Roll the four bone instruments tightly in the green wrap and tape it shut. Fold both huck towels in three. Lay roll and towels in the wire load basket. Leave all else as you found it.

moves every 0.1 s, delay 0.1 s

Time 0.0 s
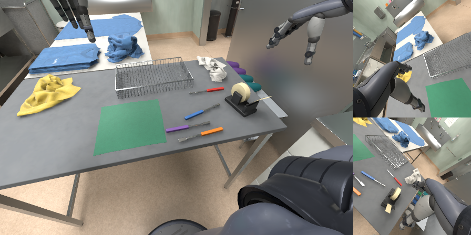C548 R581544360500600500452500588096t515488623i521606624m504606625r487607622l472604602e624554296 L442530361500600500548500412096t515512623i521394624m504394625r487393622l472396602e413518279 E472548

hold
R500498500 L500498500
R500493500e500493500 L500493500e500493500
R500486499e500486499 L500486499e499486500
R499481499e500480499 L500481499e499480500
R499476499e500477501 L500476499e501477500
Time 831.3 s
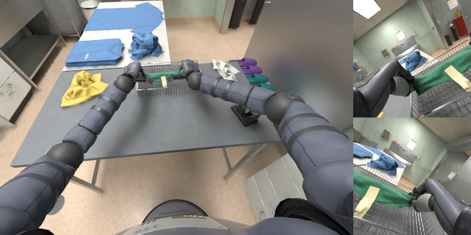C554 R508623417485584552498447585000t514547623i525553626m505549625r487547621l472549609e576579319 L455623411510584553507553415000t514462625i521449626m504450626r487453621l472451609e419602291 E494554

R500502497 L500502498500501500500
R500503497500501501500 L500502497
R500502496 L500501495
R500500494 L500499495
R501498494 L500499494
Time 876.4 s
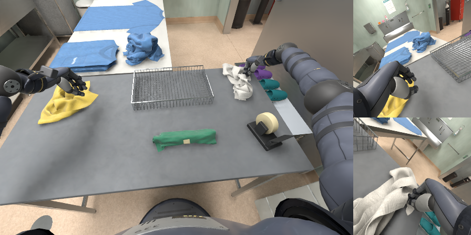C554 R594626417495600504465495594000t516547623i526549625m506545625r487547622l472549609e595565317 L412594354523595520510518402012t515466624i521440626m504440625r487439621l473437609e377591255 E494554

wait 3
R500501499
R499497498
R499491498
R499485497m499494496
R499483495502500501500
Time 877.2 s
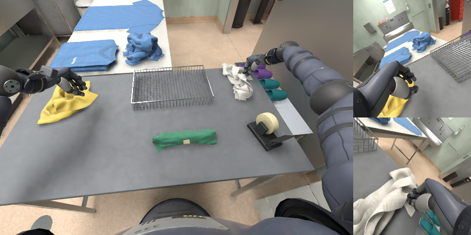C554 R593623416495600503465495594000t516547623i526549625m506545625r487547622l472549609e599564314 L412594354523595520510518402012t515466624i521440626m504440625r487439621l473437609e377591255 E494554

R498484494504500502500
R499486494505500502500
R499486493505500502500i494487494
R499487494504500502500
R499488495504500502500
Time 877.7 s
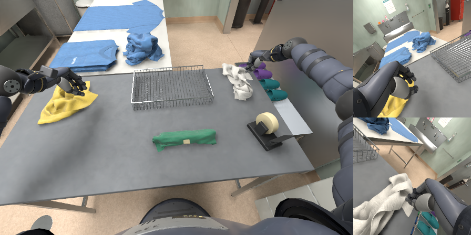C554 R592615413492599512466486593000t515548623i525548625m504545624r487547622l472549609e609562307 L412594354523595520510518402012t515466624i521440626m504440625r487439621l473437609e377591255 E494554

R499491496503500501500t500495502i496502500m500505501r500504500l501504500
R499493496502500501500t499494501m499505501
Rt499495501i497501500l500503500
Rt499498500i499497499
Rt500500499
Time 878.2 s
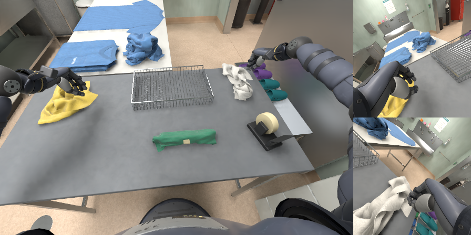C554 R592612412491598515466483592000t515547623i523553626m504548624r487551622l472553609e613561304 L412594354523595520510518402012t515466624i521440626m504440625r487439621l473437609e377591255 E494554

hold
Rt500499500
R501500500t500499500m499503501
R503500499500501500500 B500500501
R503500498 L498500499 B500500504
R504500498 L496500497500499500500 B500500508
R505499497t500499500 L494500495 B500500511
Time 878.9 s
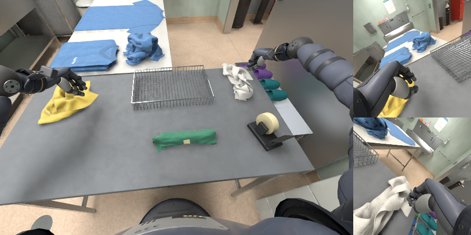C554 R593612411491598515467483593000t514546622i523553626m503548624r487551622l472553609e613561304 L412594354523595520510518402012t515466624i521440626m504440625r487439621l473437609e376591253 E494554

R508499496500501500500i500498500m499503502 L493500495500499500500 B500500513
R512499494500502500500 L494500496500498500500 B500500515
R516500492500503500500 L495500496 B500500518
R519500490500503500500 L495500496500499500500 B500500520
R520500488500503500500 L496500497 B500500521
